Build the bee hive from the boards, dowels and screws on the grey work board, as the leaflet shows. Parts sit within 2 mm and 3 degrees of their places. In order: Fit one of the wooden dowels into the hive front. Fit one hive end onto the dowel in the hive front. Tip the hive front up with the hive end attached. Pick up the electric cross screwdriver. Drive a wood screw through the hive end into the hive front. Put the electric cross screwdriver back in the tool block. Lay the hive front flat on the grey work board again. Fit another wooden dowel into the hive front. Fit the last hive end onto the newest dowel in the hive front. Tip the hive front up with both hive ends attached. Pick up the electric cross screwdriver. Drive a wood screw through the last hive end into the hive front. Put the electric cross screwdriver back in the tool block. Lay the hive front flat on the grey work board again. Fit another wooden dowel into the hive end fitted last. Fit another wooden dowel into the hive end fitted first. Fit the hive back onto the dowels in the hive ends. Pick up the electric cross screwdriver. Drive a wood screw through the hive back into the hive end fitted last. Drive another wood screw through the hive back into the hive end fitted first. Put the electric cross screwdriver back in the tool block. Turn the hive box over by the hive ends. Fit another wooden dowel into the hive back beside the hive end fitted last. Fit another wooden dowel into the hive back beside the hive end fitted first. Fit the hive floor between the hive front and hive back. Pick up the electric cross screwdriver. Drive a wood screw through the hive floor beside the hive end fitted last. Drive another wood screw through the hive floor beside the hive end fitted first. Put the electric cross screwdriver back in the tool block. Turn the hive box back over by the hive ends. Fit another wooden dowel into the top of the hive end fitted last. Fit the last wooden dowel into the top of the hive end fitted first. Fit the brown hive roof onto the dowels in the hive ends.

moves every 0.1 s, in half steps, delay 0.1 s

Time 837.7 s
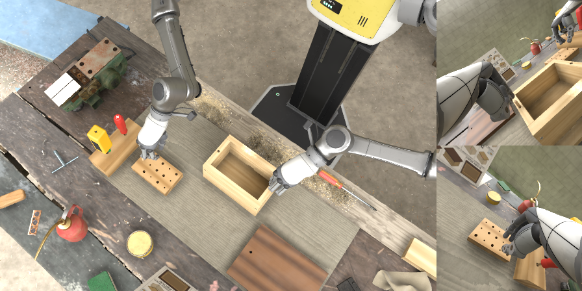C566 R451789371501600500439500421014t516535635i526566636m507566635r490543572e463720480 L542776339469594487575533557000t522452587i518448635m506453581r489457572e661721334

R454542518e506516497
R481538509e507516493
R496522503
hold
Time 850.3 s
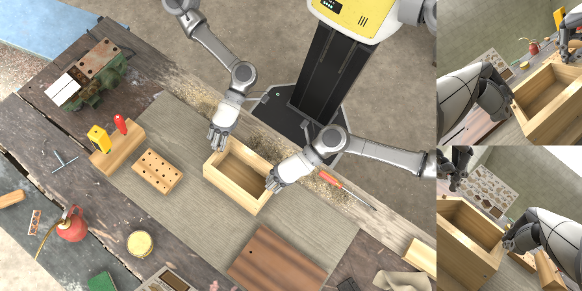C566 R504783373480590461458456420000t518544634i526555636m507557635r490544567e472742484 L540778341468594488575533557000t522452587i519448635m506453581r489457572e659723335

R500504502
R500504502
R500502502
R502502502
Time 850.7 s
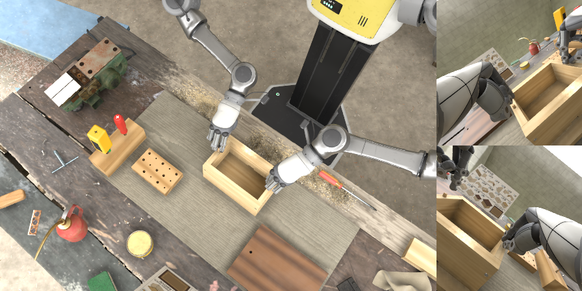C566 R503784373480590461458456420000t518544634i526555636m507557635r490544567e473743484 L540778341468594488575533557000t522452587i519448635m506453581r489457572e659723335

hold
hold
hold
Ri500501500
hold
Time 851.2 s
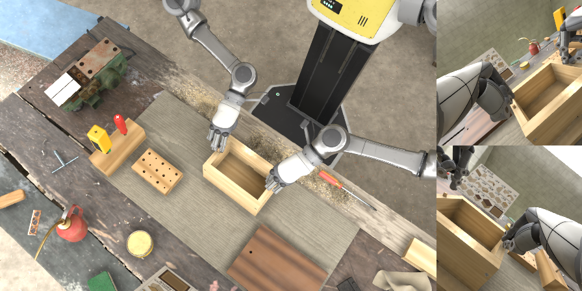C566 R503784373480590461458456421000t518545634i526555636m507557635r490544567e473743484 L540778341468594488575533557000t522452587i519448635m506453581r489457572e659723335

hold
Ri500501500
hold
Ri500501500
Ri500502501
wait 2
R503500504i500501500
hold
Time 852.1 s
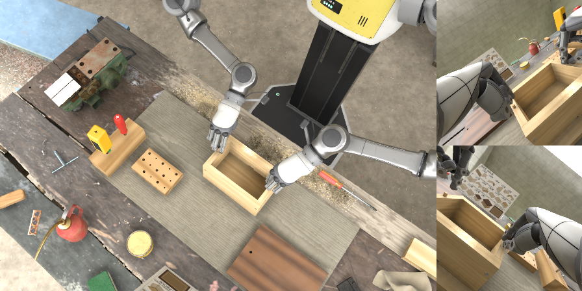C566 R503784373480590461458456420000t518545634i526558637m507558635r490544567e473743484 L540778341468594488575533557000t522452587i519448635m506453581r489457572e659723335

R503500504
Ri500499500
hold
hold
Ri500501500
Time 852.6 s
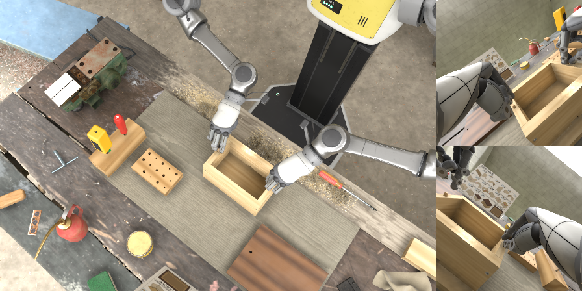C566 R504784373480590461458456420000t518546633i527559637m507558635r490544567e473743485 L540778341468594488575533557000t522452587i519448635m506453581r489457572e659723335

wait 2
Ri500501500
hold
Ri500501500
hold
Ri500501500
hold
Ri500501500
hold
Ri500501500
hold
Ri500501500
hold
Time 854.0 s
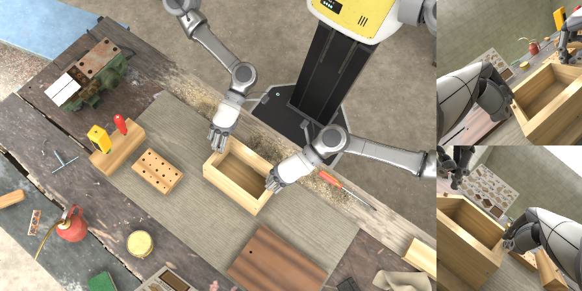C566 R504784373480590461458456420000t518546633i527563637m507558635r490544567e473743485 L540778341468594488575533557000t522452587i519448635m506453581r489457572e659723335

Ri500501500
hold
Ri500501500
hold
Ri500501500
hold
Ri500501500
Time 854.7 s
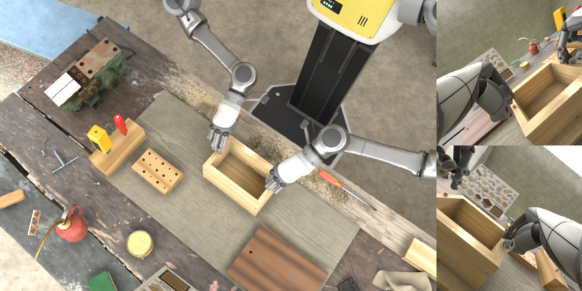C566 R504784373480590461458456420000t518546633i527564637m507558635r490544567e473743485 L540778341468594488575533557000t522452587i519448635m506453581r489457572e659723335

hold
Ri500501500
hold
R502498502i500501500
hold
Ri500501500m500499500
Rm500499500
Ri500501500m500500499
Rm500500499
Ri500501500
hold
Ri500501500m500499500
hold
Ri500501500
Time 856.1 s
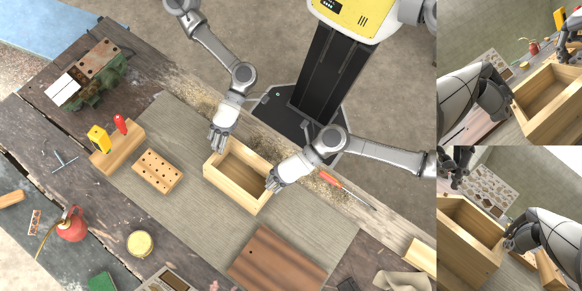C566 R504784373480590461458456420000t518546633i527567637m506558635r490544567e473743485 L540778341468594488575533557000t522452587i519448635m506453581r489457572e659723335

hold
Ri500501500
hold
R500492502i500501500e495492495
R500486502e493488493
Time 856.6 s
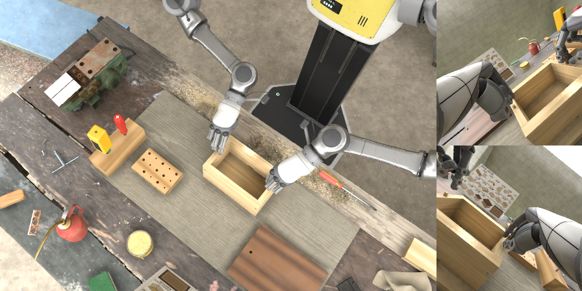C566 R504784373480590461458456420001t518546634i527568637m506558635r490544567e472743484 L540778341468594488575533557000t522452587i519448635m506453581r489457572e659724335

R500476502i500501500e493486495
R499468504e491482495 L497498506
R493454507504500499500i500501500 L471494526
R479448513508500497500 L444490548
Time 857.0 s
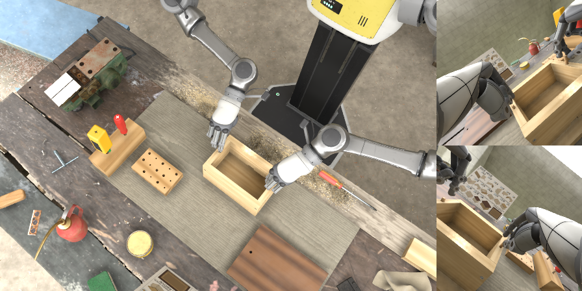C566 R503777374480590462458457420001t518546634i527569637m506557635r490544567e470738484 L538778343468594488575533557000t522452587i519448635m506453581r489457572e656725335

R453464526517500492500i500501500 L429488558e414518503
R429484542524498487500 L427486560e408514506
R418492549528498486500i500501500 L429486562e409516512
R417492547530500486500 L431488561e411516516
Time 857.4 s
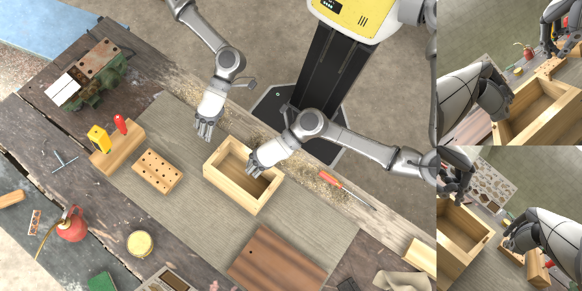C566 R492773380487596475456472415002t518546634i527570637m506557635r490544567e464728489 L524776354468594488575533557000t522452587i519448635m506453581r489457572e642728336

R419494545530500486500 L433486559e412512520
R425496542528498486500i500501500 L435490557e415512525
R444496532523498489500 L440494552e423512528
R468496520513500492500 L449502545e437512526
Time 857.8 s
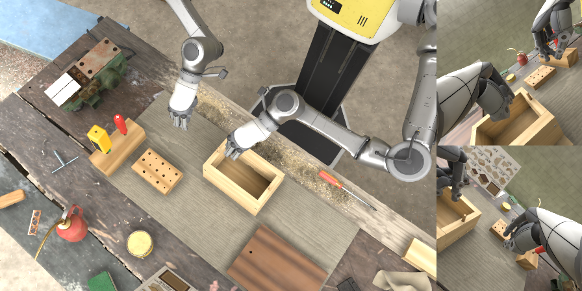C566 R474773391498600497455497411003t518546634i527571637m506557635r490544567e458706499 L507774368469594488575532557000t522452587i519448635m506453581r489457572e619731342

R487496510i500501500 L471508526
R500496502502500500500 L495510507
R506496499
Ri500501500
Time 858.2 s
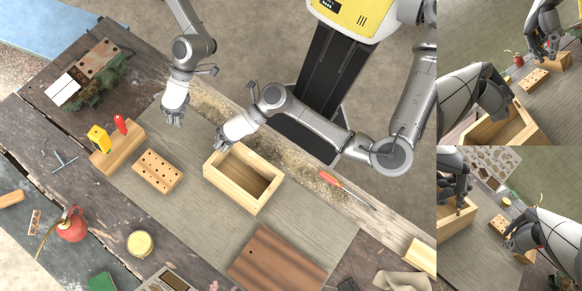C566 R472773392500600500455500411003t518546634i527572637m506557635r490544567e458705499 L503776371468594488575533557000t522452587i519448635m506453581r489457572e614733344

hold
hold
Ri500501500 L500508500498502500500
L501518496
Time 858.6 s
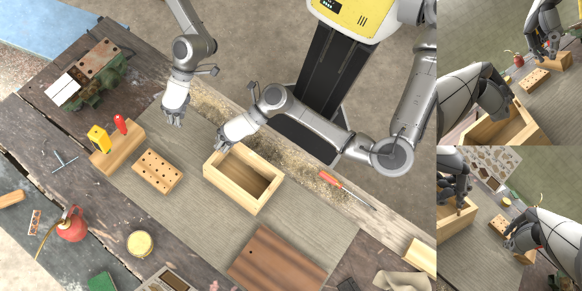C566 R472773393500600500455500411003t518546634i527573637m506557635r490544567e458705500 L503777371468594488576533556000t522452587i519448635m506453581r489457572e614734344

L503522496
Ri500501500 L504520499
L502522502i500501500
L502526502
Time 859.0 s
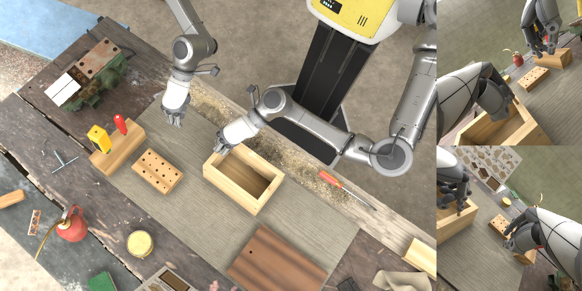C566 R472772393500600500455500411004t518546634i527574637m506557635r490544567e458705499 L503781370468594487576534556000t522452587i519448635m506453581r489457572e615736346

Ri499501500 L504530499
L504536499e503512506
L504542499e501514508
Ri499501500 L504544499e501518510
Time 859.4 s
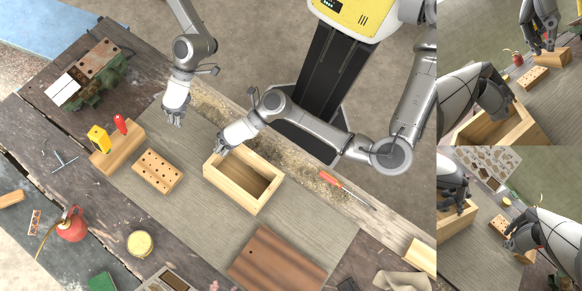C566 R472772393500600500455500411004t518546634i526575637m506557635r490544567e458705499 L503783370467593487575535556000t522452587i519449634m506453581r489457572e616737346

L504546499i499500500e501520510
L502548500e501518510
Ri499501500 L502538498
L504524497
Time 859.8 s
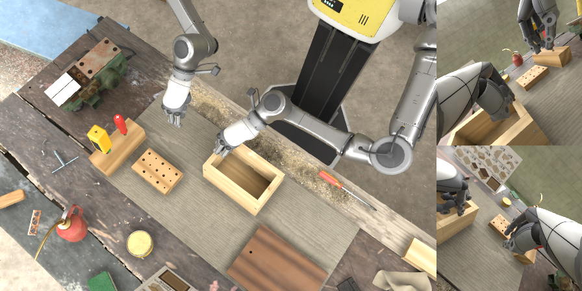C566 R473772393500600500455500411005t518546634i525576637m506557635r490544567e458705499 L503784371466593487575535556000t522452587i518448635m506453581r489457572e616738347

L504500497
Ri500501500 L505472495
L524448483e517464474
L543436474e535454463
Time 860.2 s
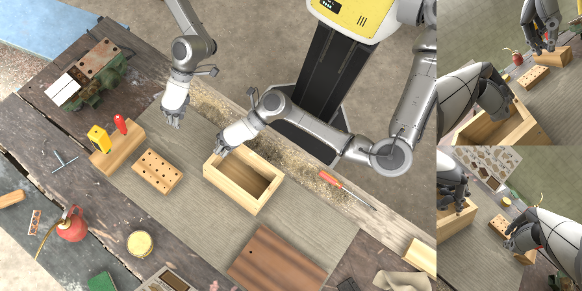C566 R472773392500600500455500411005t518545634i525577637m506557635r490544567e458705499 L504781369468594488576533556000t522452587i519448634m506453581r489457572e616737346

R508494503500500502500i500501500 L543450474e537464471
L530470480e526478482
L515488490
Ri500501500
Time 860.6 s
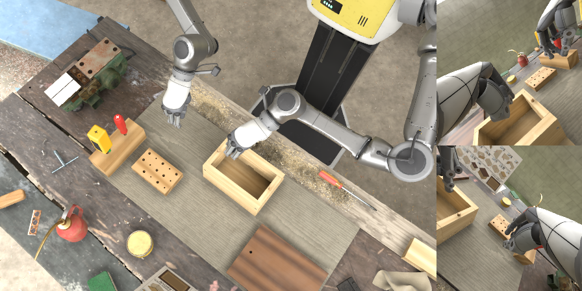C566 R472772393499600500455500411006t518545634i525578637m506557635r490544567e458705499 L511772364468594488576533556000t522452587i519448634m506453581r489457572e623729339

R500500500
hold
Ri500501500
hold
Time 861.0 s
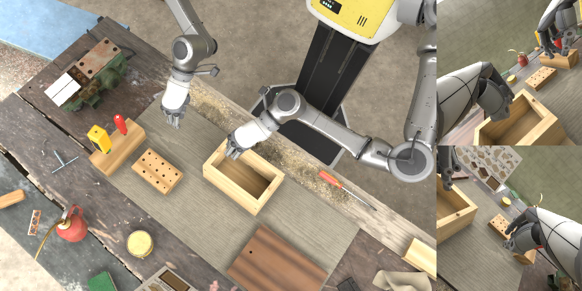C566 R472773392500600500455500411006t518545634i525579637m506557635r490544567e458705499 L511772364468594488576533556000t522452587i519448634m506453581r489457572e623729339

L504498499
Ri500501500 L504498499
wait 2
Ri500501500 L532502480
L557506458e568494483
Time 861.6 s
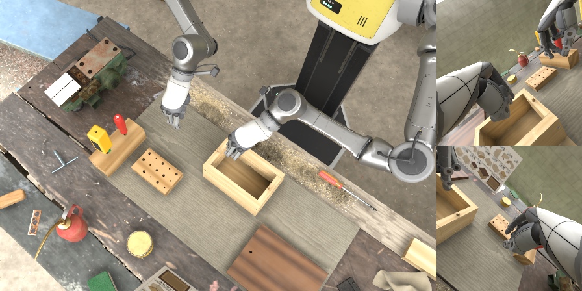C566 R472773393500600500455500411007t518545634i525580637m506557635r490544567e458705499 L513772362468594487576533556000t522452587i519448634m506453581r489457572e626729339

L568508447e580488481
Ri500501500 L568508447e579484484
L566506449e579484488
L566508449e578482492
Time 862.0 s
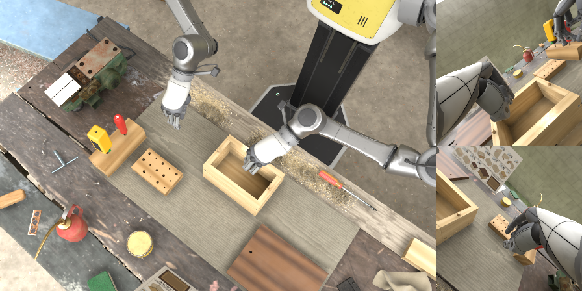C566 R472773392499600500455500411008t518545634i525581637m506557635r490544567e458705499 L526774352468594487576533556000t522452587i519448634m506453581r489457572e640727336

L564506449502500502500e576478494
L562508451e572480499
L553516461e557490503
L541522470
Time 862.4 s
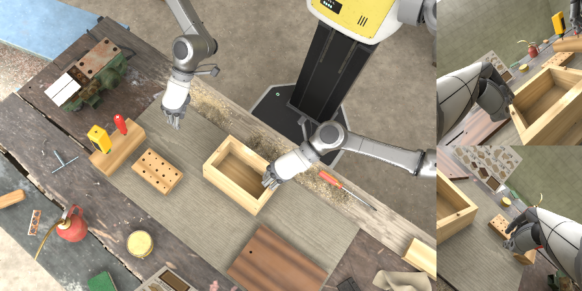C566 R472773392499600500455500411008t518545634i525582637m506557635r490544567e458705499 L539776341467594488576533556000t522452587i519448634m506453581r489457572e657723334

L520520485
L506512497
L500504502
hold
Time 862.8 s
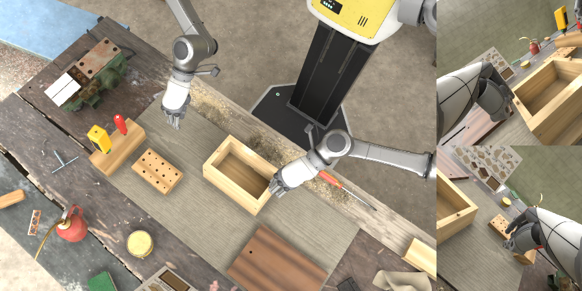C566 R472773392499600500455500411008t518545634i525582637m506557635r490544567e458705499 L543780339467594489576533556000t522452587i519448634m506453581r489457572e663723336

L502500502
hold
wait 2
L500498502
L498498502
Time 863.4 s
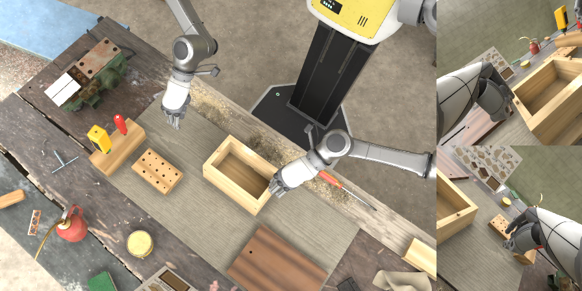C566 R472773392499600500455500411008t518545634i525582637m506557635r490544567e458705499 L543780339467594488576533556000t522452587i519448634m506453581r489457572e663724336

hold
hold
hold
L502508502
L501518504498498498500
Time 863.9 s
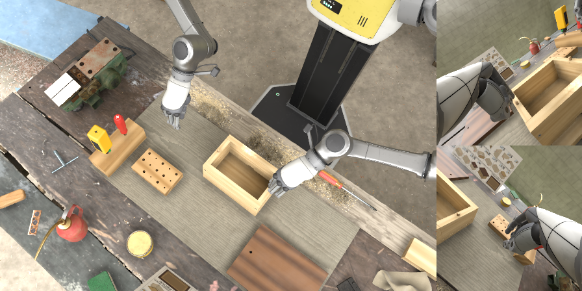C566 R472773392499600500455500411008t518545634i525582637m506557635r490544567e458705499 L542780339467594488576533556000t522452587i519448634m506453581r489457572e662724336

L501522504
L503520504
L502518502
L502524502
